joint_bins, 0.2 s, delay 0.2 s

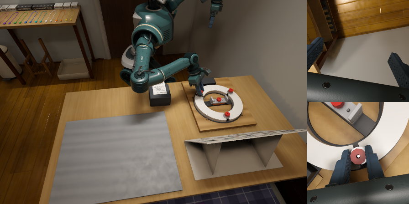R joints 64 81 -64 134 -119 82 69, 408 -338 83, 45 -13 -88, -28 -96 0, 24. L joints 126 40 -96 106 -59 99 -114, 389 151 266, 0 0 -100, 0 100 0, 110. Torso joints 258. Base. Camera 321 -1083 792, -16 63 -76, 96 27 1

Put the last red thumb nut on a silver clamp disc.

128 128 128 128 128 127 128 0 128 128 128 128 128 128 128 255 128 128 128 128
